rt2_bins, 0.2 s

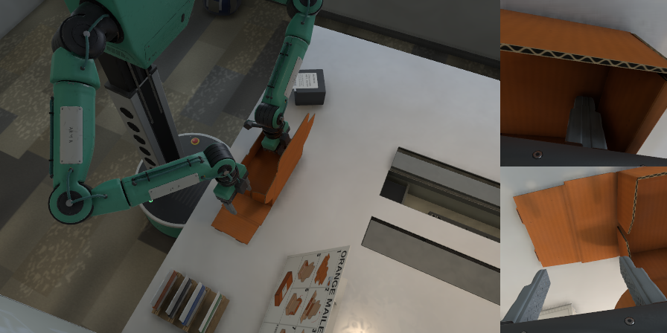R 528 -273 117, 23 3 -97, -1 100 3, 80. L 534 -2 16, 20 8 -98, 0 100 9, 0. Base. Camera 843 -704 1218, -27 43 -86, 87 49 -3

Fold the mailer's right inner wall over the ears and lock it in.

0 127 102 113 132 157 128 70 128 128 128 128 128 128 254 128 128 128
